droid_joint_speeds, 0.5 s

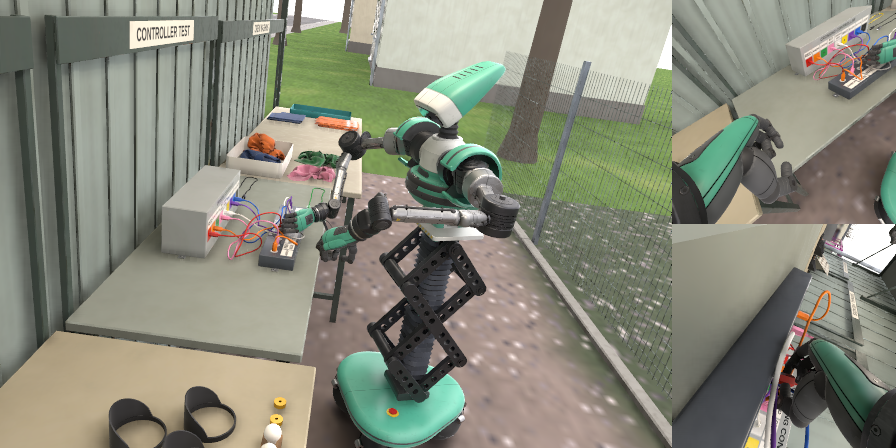R joints 72 53 -115 109 -40 -52 43, 535 -173 888, 88 -37 -30, 39 92 1, 1, tips 14 35 106, 18 57 108, 6 45 62, -10 44 56, -22 42 51. L joints 78 80 -74 82 120 -66 -29, 487 406 1040, -16 -25 -95, -86 51 1, 12, tips 17 -28 106, 17 -66 108, 7 -44 74, -9 -40 66, -21 -39 60. Torso joints 313. Base. Camera 896 1628 1646, -29 -89 -36, -96 26 13

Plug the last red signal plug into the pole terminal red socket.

[0.00, 0.05, 0.00, 0.05, -0.01, 0.01, -0.01, 1.00, -0.003, -0.020, 0.018, -0.005, 0.018, 0.019, 0.000, 0.001, -0.003, 0.001, 0.000, -0.002, -0.001, 0.001, -0.002, 0.00, 0.00, 0.00, 0.00, 0.00, 0.00, 0.00, 0.87, 0.000, 0.000, 0.000, 0.000, 0.000, 0.000, 0.000, 0.000, 0.000, 0.000, 0.000, 0.000, 0.000, 0.000, 0.000, 0.000, 0.000, 0.000, 0.000]
